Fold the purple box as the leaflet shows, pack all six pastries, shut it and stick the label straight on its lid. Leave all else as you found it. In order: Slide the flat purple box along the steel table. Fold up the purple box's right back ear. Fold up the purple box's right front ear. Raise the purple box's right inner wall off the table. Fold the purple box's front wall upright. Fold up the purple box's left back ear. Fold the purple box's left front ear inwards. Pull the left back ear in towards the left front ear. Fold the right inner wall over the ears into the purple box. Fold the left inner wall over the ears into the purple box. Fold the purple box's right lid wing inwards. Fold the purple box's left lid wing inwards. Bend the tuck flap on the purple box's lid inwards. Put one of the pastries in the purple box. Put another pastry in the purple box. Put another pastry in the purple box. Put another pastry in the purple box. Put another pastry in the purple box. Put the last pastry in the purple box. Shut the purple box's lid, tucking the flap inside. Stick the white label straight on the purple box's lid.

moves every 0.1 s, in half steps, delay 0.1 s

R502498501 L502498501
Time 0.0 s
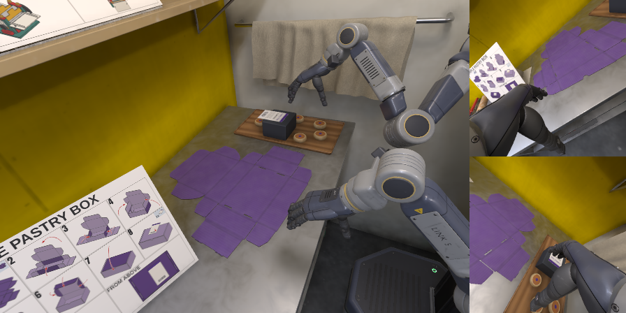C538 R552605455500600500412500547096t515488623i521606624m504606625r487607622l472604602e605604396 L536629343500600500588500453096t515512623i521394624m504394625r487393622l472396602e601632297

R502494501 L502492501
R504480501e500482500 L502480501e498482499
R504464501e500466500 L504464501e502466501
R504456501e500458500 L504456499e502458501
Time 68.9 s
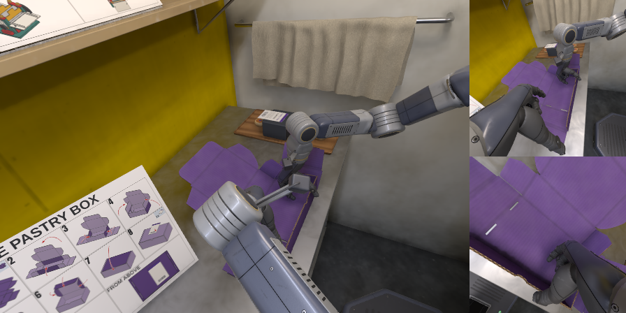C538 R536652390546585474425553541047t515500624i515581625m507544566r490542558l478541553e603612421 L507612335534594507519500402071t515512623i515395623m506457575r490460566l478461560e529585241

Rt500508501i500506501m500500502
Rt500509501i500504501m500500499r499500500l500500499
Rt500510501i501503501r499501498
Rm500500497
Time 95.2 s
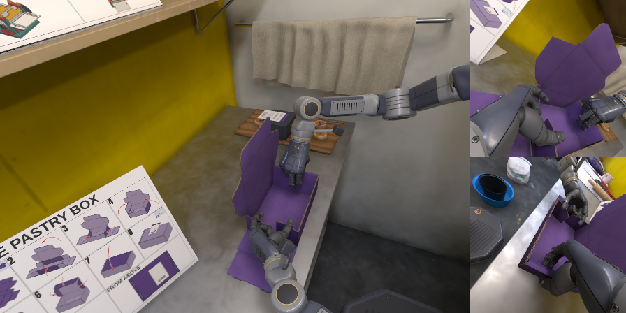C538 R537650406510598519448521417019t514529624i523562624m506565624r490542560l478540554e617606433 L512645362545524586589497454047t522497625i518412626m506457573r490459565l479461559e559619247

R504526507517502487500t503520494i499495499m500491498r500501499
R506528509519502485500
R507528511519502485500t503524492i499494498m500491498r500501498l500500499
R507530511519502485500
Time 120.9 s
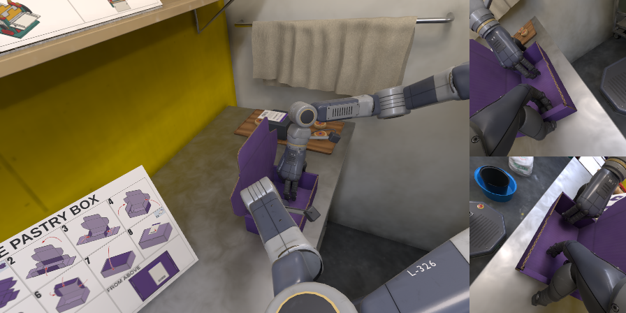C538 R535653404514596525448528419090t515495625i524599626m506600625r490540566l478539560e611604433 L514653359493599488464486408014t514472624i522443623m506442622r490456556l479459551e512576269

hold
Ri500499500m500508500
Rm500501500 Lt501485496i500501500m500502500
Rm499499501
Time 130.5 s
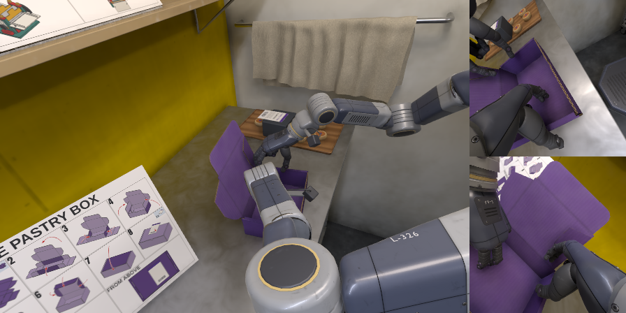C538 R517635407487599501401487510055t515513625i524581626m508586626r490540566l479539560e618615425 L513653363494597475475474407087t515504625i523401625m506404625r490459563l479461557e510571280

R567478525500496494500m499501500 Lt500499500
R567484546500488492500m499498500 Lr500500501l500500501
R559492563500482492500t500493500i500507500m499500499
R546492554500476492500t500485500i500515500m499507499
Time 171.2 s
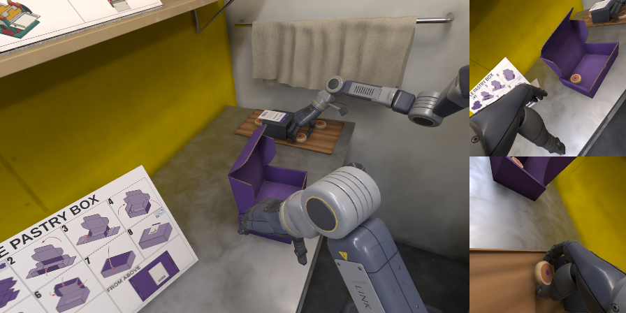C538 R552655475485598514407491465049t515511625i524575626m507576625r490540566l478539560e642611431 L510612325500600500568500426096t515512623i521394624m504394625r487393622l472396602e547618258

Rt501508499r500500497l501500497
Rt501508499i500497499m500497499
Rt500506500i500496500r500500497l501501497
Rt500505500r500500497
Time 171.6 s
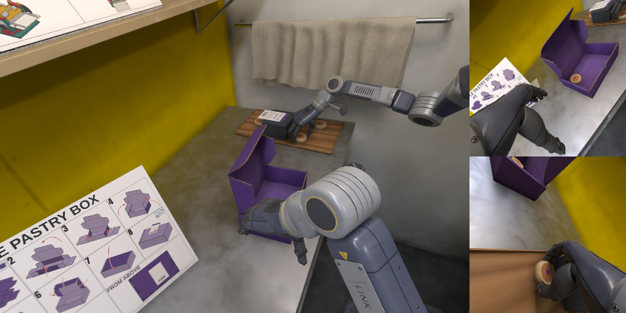C538 R552655475485598514407491465048t515514624i524576625m507576625r490540564l479539557e642611431 L510612325500600500568500426096t515512623i521394624m504394625r487393622l472396602e547618258

R501496498l500500498
R501472498r500501497l500500498
R504438499
R509412502e511470526
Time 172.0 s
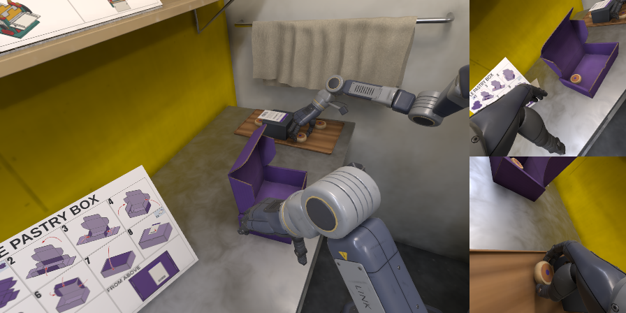C538 R552654474485598514407491465046t515513624i524575625m507575625r490540561l479540555e642611431 L510612325500600500568500426096t515512623i521394624m504394625r487393622l472396602e547618258

R513400501t500506500i499496500m500496500r500501499l500501499e514464529
R511410478499502496500e512472520
R504432447496504493500e508486508
R497462420493506491500e506500498
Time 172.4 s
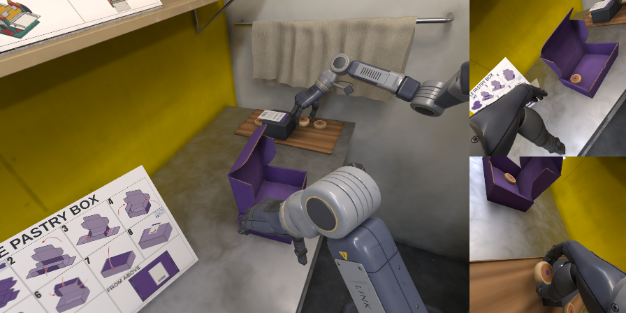C538 R554635475485598515407491465045t515514625i524574626m507574625r490541559l478541553e645605436 L510612325500600500568500426096t515512623i521394624m504394625r487393622l472396602e547618258

R490486403493506489500e502512491
R488500395491508488500e495516489
R488504395491508488500e491514490
R488502395491506488500e485512492
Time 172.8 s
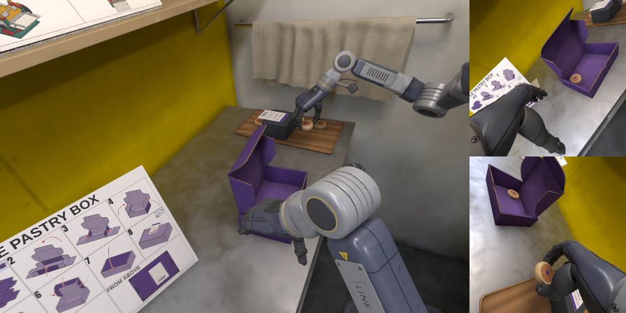C538 R552628453494599509404497471044t515514625i523573626m507574625r490542559l478541553e646607434 L510612325500600500568500426096t515512623i521394624m504394625r487393622l472396602e547618258

R488502395491506488500e478512494
R484504397493506489500e474510495
R480504398493504491500e468508496
R476504399e460508497
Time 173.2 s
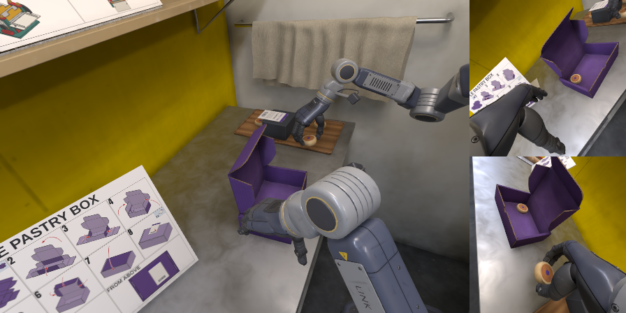C538 R549629430503600504403504475044t515514625i523573626m507573625r490542559l478541553e642609433 L510612325500600500568500426096t515512623i521394624m504394625r487393622l472396602e547618258

R471504400497498497500t500508499i500496499m499496499e453508496
R463504402498498501500e446506494
R458506406499500504500e445508490
R455506419499508513500e455514481
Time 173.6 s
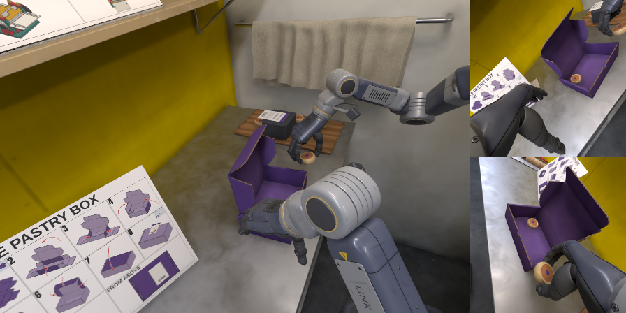C538 R542631408506600501403506475043t515515625i523573625m506573625r490542559l478541553e632611432 L509612325500600500568500426096t515512623i521394624m504394625r487393622l472396602e547618258

R452504438499520519500 L502498499
R453502459500526523500
R457502470501528525500
R459504478499528525500
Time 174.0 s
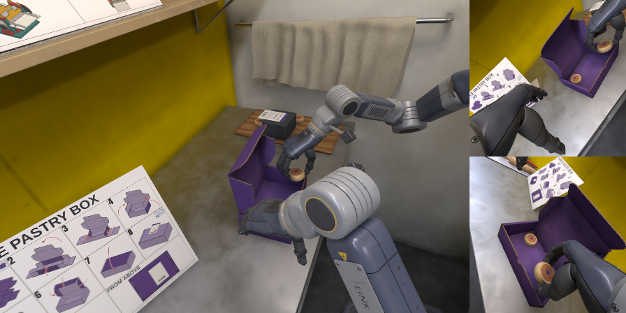C538 R531632394494600501401494488042t515516625i524573625m506573625r490542559l478541553e624615426 L509612325500600500568500426096t515512623i521394624m504394625r487393622l472396602e547618258

R459504480499528525500
R459506480500528523500
R457510479500528523500
R456528485500526521500
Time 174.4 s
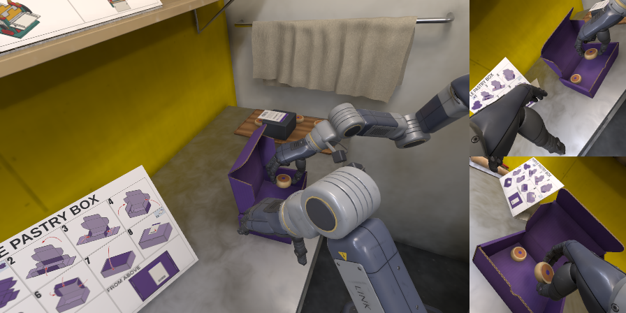C538 R520633389477597504403477509042t515516624i524572625m506573625r490542559l478541553e622622417 L509612325500600500568500426096t515512623i521394624m504394625r487393622l472396602e547618258

R457550495500518516500e495516468
R468560503501510510500e501510481
R481558505501504504500e504508484
R493552504e508506485
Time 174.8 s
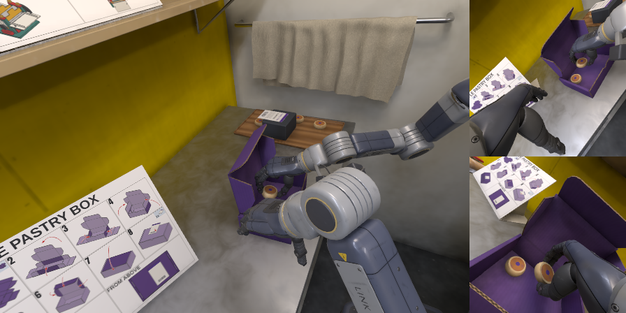C538 R511641387467594507409466522041t515516624i524572625m506573625r490542559l478541553e621626410 L509612324500600500568500426096t515512623i521394624m504394625r487393622l472396602e546618258

R501544502t500505500
R502530501t500502500i500499500m500498500
R502512501t500499500i500501500m500501500
R502502501t500499500i500502500m500502500
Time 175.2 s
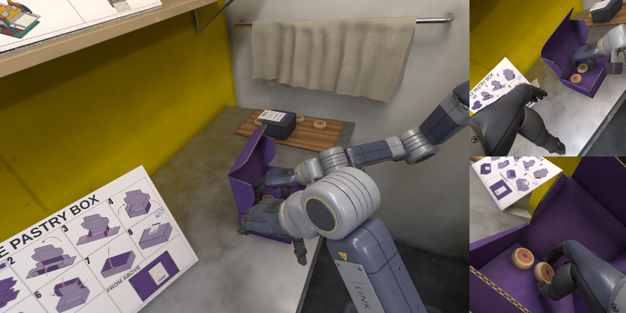C538 R509653388466594508409465523042t515516625i524572625m506572625r490542559l478541553e623627407 L509612324500600500568500426096t515512623i521394624m504394625r487393622l472396602e547618258

Rt500497500i500503500m500504500
Rt500493500i500510500m500510500r500500502l500500502
Rt500493500i500511500m500511500r500499504l500500503
Ri500509500r500499505
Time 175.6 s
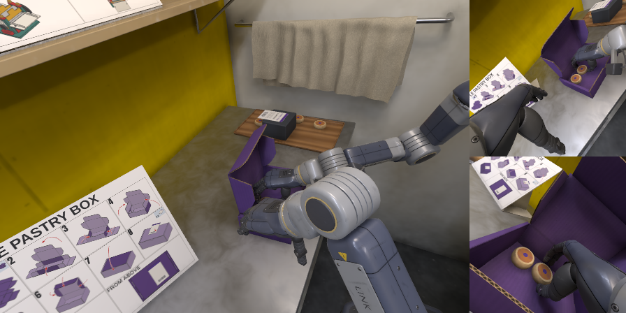C538 R509653388466594508409465523049t515513625i524576625m506577626r490542559l478541553e624627406 L509612325500600500568500426096t515512623i521394624m504394625r487393622l472396602e547618258

Rr500499505l501498503
Rm500503500r500499503l501498503
R503500503m501503500r500500502l501499503
Rl500500502
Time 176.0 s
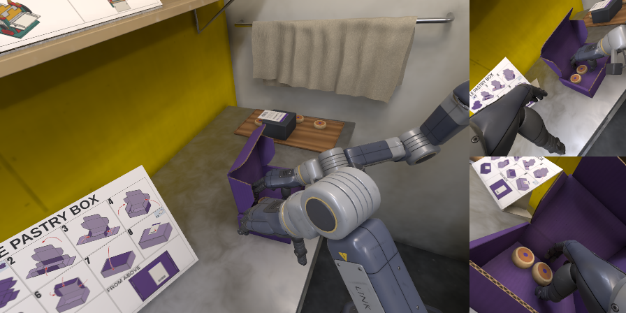C538 R509653388466594508409465523061t515509625i524585625m506584625r490540565l479539558e624627406 L509612325500600500568500426096t515512623i521394624m504394625r487393622l472396602e547618258

Rt500498500
hold
Rt500497499
hold
hold
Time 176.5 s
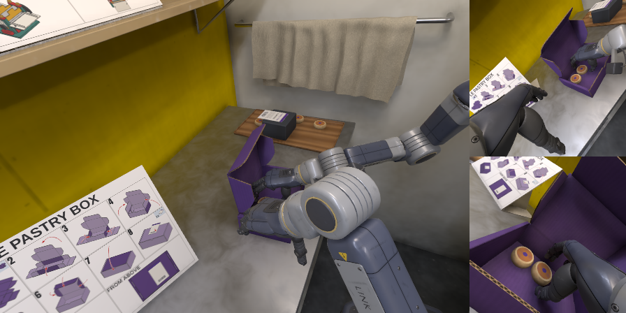C538 R510653388466594508409465523061t515509625i524585625m507586625r490540566l479539559e624627406 L509612325500600500568500426096t515512623i521394624m504394625r487393622l472396602e547618258

Rm499501500
hold
hold
Rt501499501
hold
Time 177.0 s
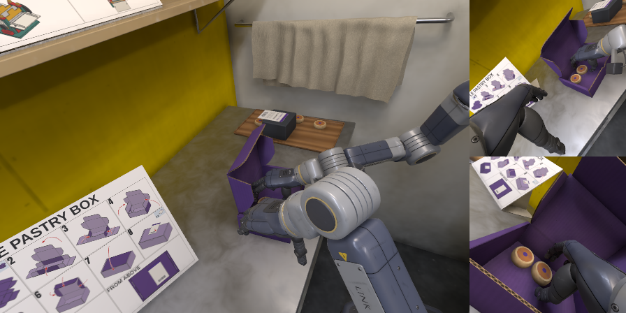C538 R510653388466594508409465523063t515508624i524585625m506586625r490541566l479539559e624627406 L509612325500600500568500426096t515512623i521394624m504394625r487393622l472396602e547618258

hold
Rm500500499
Rm500499500
hold
hold
Rt500499500
hold
hold
Rt499499500
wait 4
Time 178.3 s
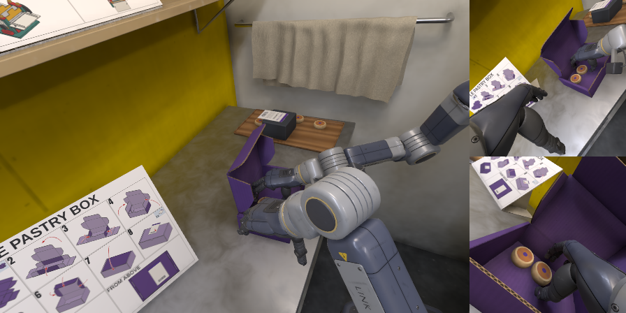C538 R510653388467594508409466523062t515508625i524585625m506586625r490541566l479539559e624627406 L509612325500600500568500426096t515512623i521394624m504394625r487393622l472396602e547618258

hold
hold
hold
Rt500499499
hold
hold
Rt500499500
hold
hold
hold
hold
Rt500500501
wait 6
Rt501499500
hold
hold
Rt500498499
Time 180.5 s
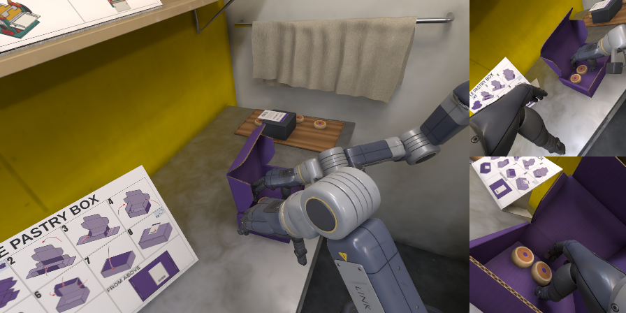C538 R510653388466594508409466523061t515509625i524585625m506586625r490541566l479539559e624627406 L509612325500600500568500426096t515512623i521394624m504394625r487393622l472396602e547618258

hold
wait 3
R502496499
R502488499
R502470499t500500501
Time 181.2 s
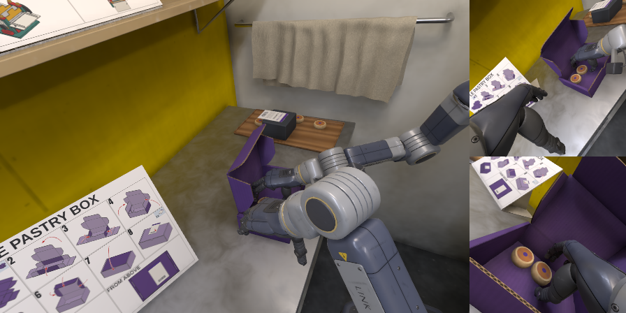C538 R510653388467594508409466523063t515507624i524585625m506586625r490541566l479539559e624627406 L509612325500600500568500426096t515512623i521394624m504394625r487393622l472396602e547618258

R506452498t500498501i500504500m500503500
R521430494499498498500
R538416494501496496500i500503500e492486525
R549432503501486489500e498482538
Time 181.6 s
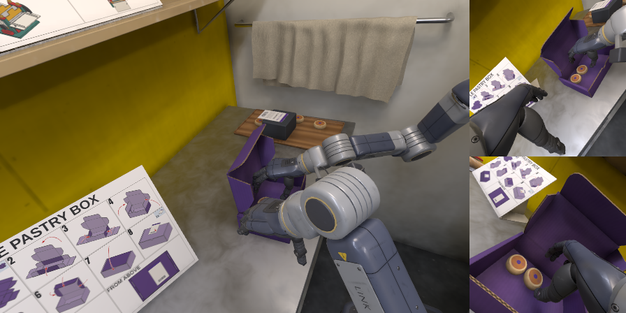C538 R512640387467594507408466522068t515505625i524588625m506588625r490541566l479539559e622626408 L509612325500600500568500426096t515512623i521394624m504394625r487393622l472396602e547618258

R553458512501476481500e504476546
R551480519500472477500
R546492523499470475500
R544496523501470475500
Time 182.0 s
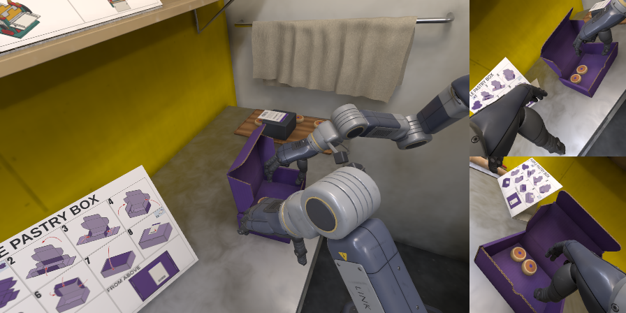C538 R524632390480598503402479505068t515505625i524589625m506588625r490541566l479539559e623622417 L509612325500600500568500426096t515512623i521394624m504394625r487393622l472396602e547618258

R544496525501472475500
R547496529499472475500
R549496536500472477500
R551494559499480482500
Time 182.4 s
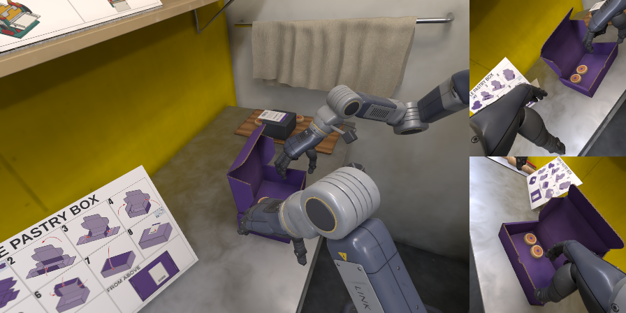C538 R534632396498600502402498483068t515505625i524589625m506588625r490541566l479539559e625615426 L509612325500600500568500426096t515512623i521394624m504394625r487393622l472396602e547618258

R551494579500488485500e539476529
R548494593500496492500e548480522
R542492599499504496500
R536492600502510499500
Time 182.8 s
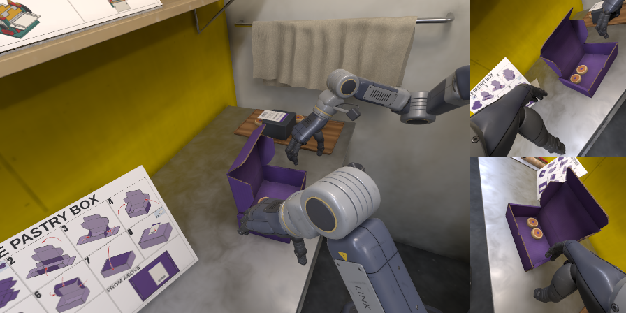C538 R545630414506600501403506476068t515505625i524589625m506588625r490541566l479539559e634610432 L509612325500600500568500426096t515512623i521394624m504394625r487393622l472396602e547618258

R528494602504514501500
R520498602508518500500
R514498604511522501500e518482512
R510496603511524501500e514482515
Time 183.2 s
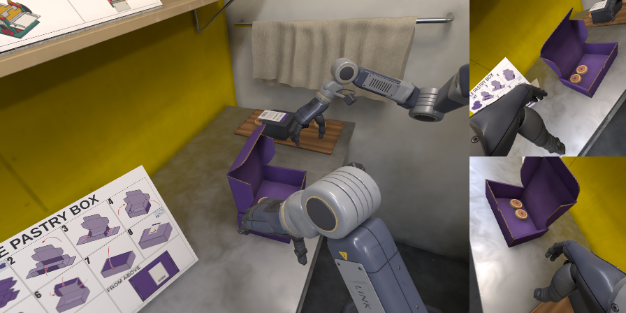C538 R550630437506600505401507488068t515505625i524589625m506588625r490541566l479539559e642609433 L510612325500600500568500426096t515512623i521394624m504394625r487393622l472396602e547618258

R512498605509526502500e508484512
R512498603509526502500e505484511
R512496603511524501500e501484512
R510498603513524503500e497484513
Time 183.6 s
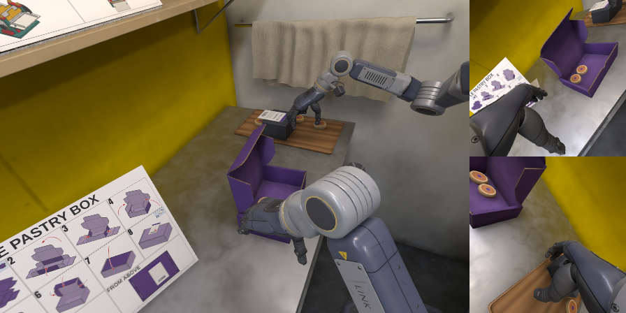C538 R552629458506599509400506505068t515505625i524589625m506588625r490541566l479539559e644605436 L509612325500600500568500426096t515512623i521394624m504394625r487393622l472396602e547618258

R510498603511524503500e494482514
R510496605511524501500e490480515
R510496603511524501500e486478516
R510498603511524503500e481478515
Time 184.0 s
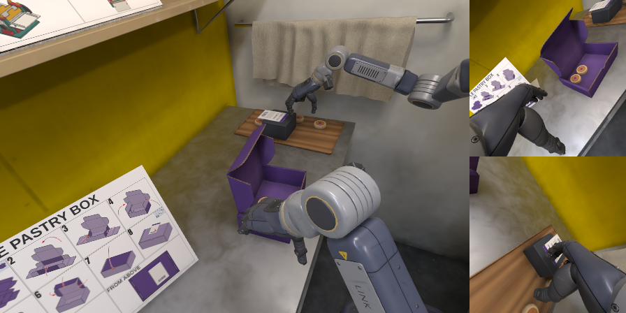C538 R554629482508598516403504524068t515505625i524589625m506588625r490541566l479539559e643601439 L509612325500600500568500426096t515512623i521394624m504394625r487393622l472396602e547618258

R510500599511524503500e479478516
R508516575509518502500
R505532548506512500500
R502524522
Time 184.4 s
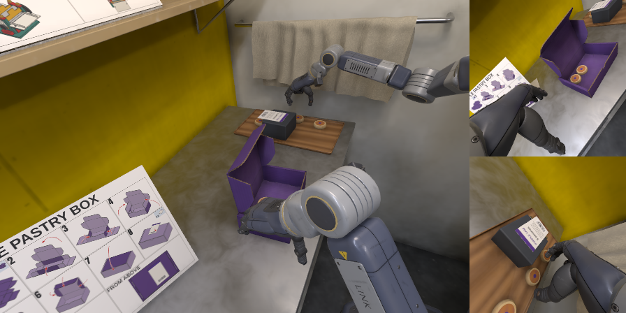C538 R557630503509597521408500540068t515505625i524589625m506588625r490541566l479539559e639597442 L510612325500600500568500426096t515512623i521394624m504394625r487393622l472396602e547618258

hold
hold
hold
hold
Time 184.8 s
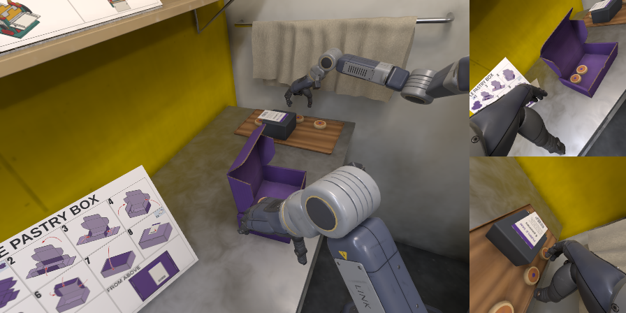C538 R557633507510597522409500542068t515505625i524589625m506588625r490541566l479539559e638597442 L510612325500600500568500426096t515512623i521394624m504394625r487393622l472396602e547618258

hold
R501498496
hold
R501498496
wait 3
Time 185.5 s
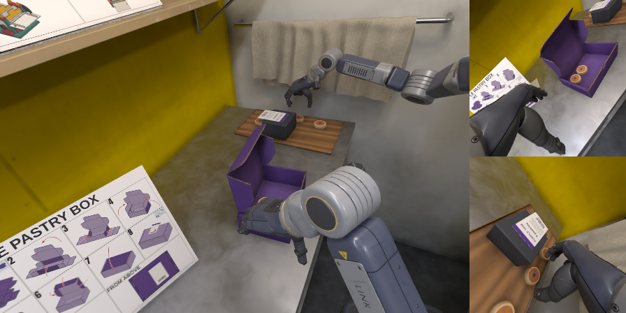C538 R557633506510597522409500542068t515505625i524589625m506588625r490541566l479539559e638597442 L510612325500600500568500426096t515512623i521394624m504394625r487393622l472396602e547618258

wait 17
R501524510
R500552523t500502500i500497500m500497500
R501566525i500498500m500498500
R501564525t500505500i500497500m500497500r500500497l500500498
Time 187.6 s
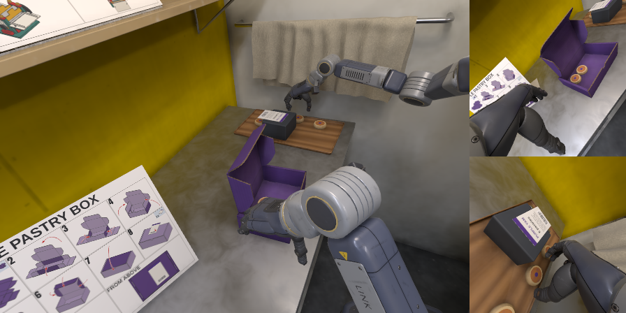C538 R556641509510597522409500542066t515506625i524587625m506587625r490541566l479539559e637598441 L510612325500600500568500426096t515512623i521394624m504394625r487393622l472396602e547618258

R502556516t500499500i500499500m500499500r500499500l501500500
R504546507t500503500i500497500m500497500r500500499l500500499
R504530501t500501500i500497500m500497500r500500502l500500501
R502516499t500503500i500495500m500495500
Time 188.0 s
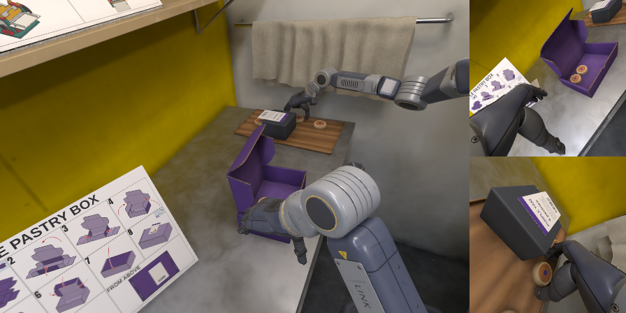C538 R557653513510597522409500542062t515508625i524585625m506585625r490540565l479539559e633601440 L509612325500600500568500426096t515512623i521394624m504394625r487393622l472396602e547618258

R501508498t500503500i500495500m500495500
R501504498i500495500m500495500
Rt500503500i500495500m500495500
Rt500503500i500495500m500495500
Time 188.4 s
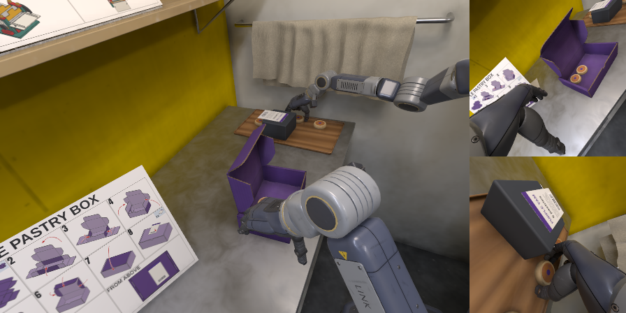C538 R557655513510597522409500542053t515511625i524579625m506579625r490540566l478539559e632602439 L510612325500600500568500426096t515512623i521394624m504394625r487393622l472396602e547618258

Rt500504500i500495500m500495500
Rt500499500i500495500m501500500
Rt500501500i500499500m500499500
Rt500506499i500498500m500497499r500500498l501500499
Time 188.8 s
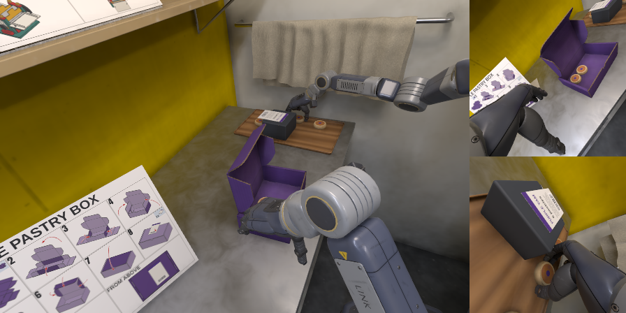C538 R557655513510597522409500542050t515511625i524575626m506577626r490540566l478539559e632602439 L510612325500600500568500426096t515512623i521394624m504394625r487393622l472396602e547618258

Rt500507499r500500497l501500497
Rt500507499m500496499
Rt500507499i500496499m500495499r500500497
Rr500500497l500500498
Rt500506500l500500498
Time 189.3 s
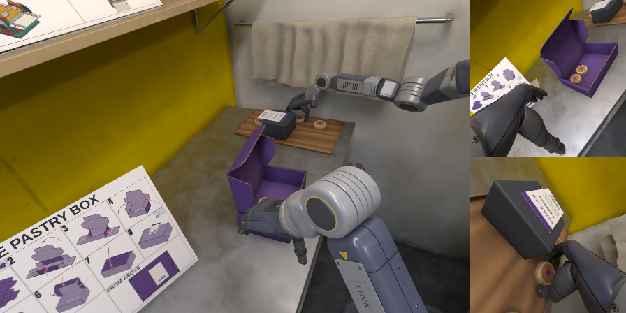C538 R557655513510597522409500542048t515513624i524575626m506576625r490540563l479539557e632602439 L510612325500600500568500426096t515512623i521394624m504394625r487393622l472396602e547618258

R501482496
R497446490r499501498l500501498e511484511
R498414484e519476516
R501398475e521476515
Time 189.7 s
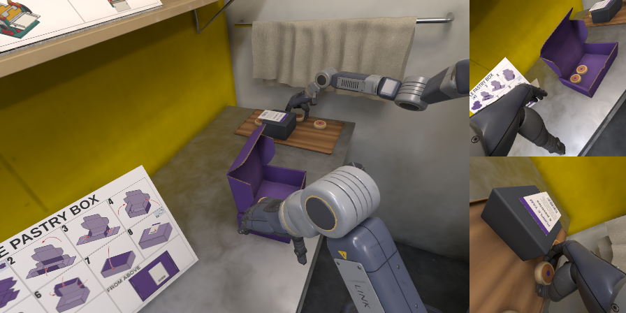C538 R556650512510597522409500542046t515513624i524574625m506574625r490540561l479540554e634600440 L509612325500600500568500426096t515512623i521394624m504394625r487393622l472396602e547618258

R501404458498498501500e522480511
R499422434496492499500
R495450414493484498500
R493478400491478498500
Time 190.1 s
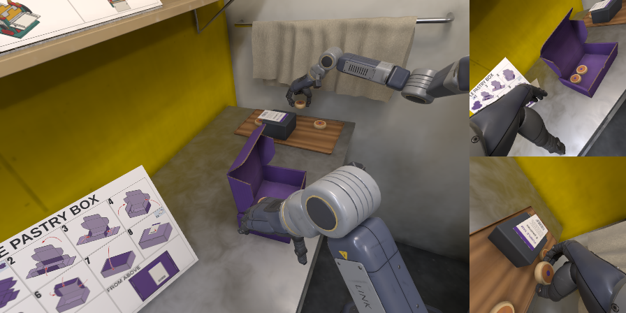C538 R556631503509597521408500539045t515514625i524574625m506574625r490541559l478540553e639597442 L510612325500600500568500426096t515512623i521394624m504394625r487393622l472396602e547618258

R491498391489476499500t500506499i499497500m500496499r500501499e517520485
R490502389489476499500e513520486
R490502389489474499500e506520486
R490502389489474499500e503518487
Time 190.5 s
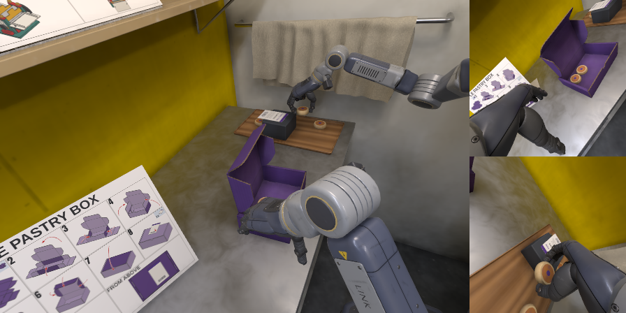C538 R554628480507598516403503523044t515514624i523573625m506574625r490541559l478540553e644601439 L509612325500600500568500426096t515512623i521394624m504394625r487393622l472396602e547618258

R491502391489474497500
R491502391489476497500
R489502391489476499500
R488502389487474499500e489514491
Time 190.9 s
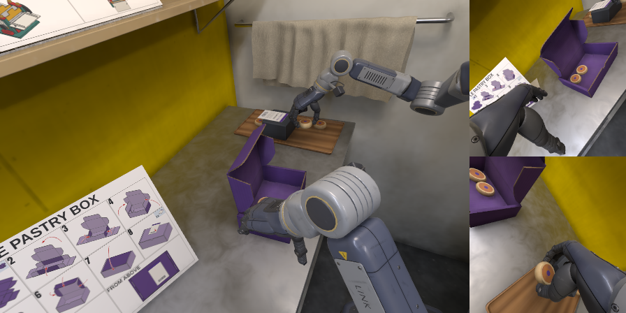C538 R552629456506599510400506504044t515514624i523573625m506573625r490542559l478540553e644606436 L510612325500600500568500426096t515512623i521394624m504394625r487393622l472396602e547618258

R489502391489474499500e486510494
R489502393491478498500e479510493
R483502393491480498500e473510493
R475504393494484500500e464508495
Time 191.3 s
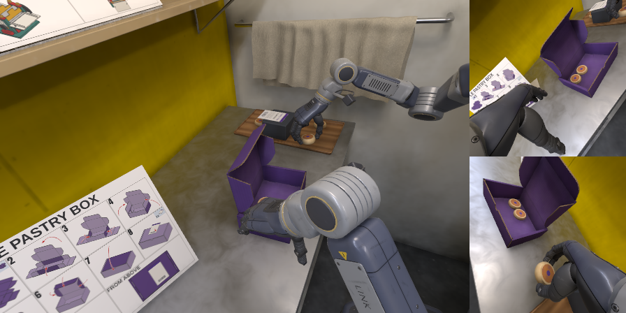C538 R549630431506600504401507484044t515514624i523573625m506573625r490542559l478540553e641609433 L509612325500600500568500426096t515512623i521394624m504394625r487393622l472396602e547618258

R468504397496490501500
R464506398498494501500
R459506410499500504500
R455506436500512515500
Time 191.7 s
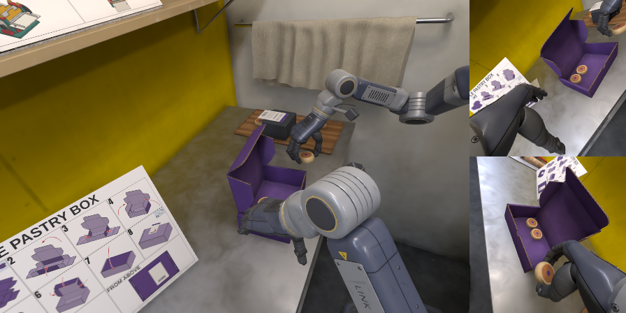C538 R542631408506600501403506475043t515515624i523573625m506573625r490542559l478540553e631611432 L509612325500600500568500426096t515512623i521394624m504394625r487393622l472396602e547618258

R456504462500524523500
R463502485499528525500
R466502499499528525500e510528468
R468504505501530525500e511528466
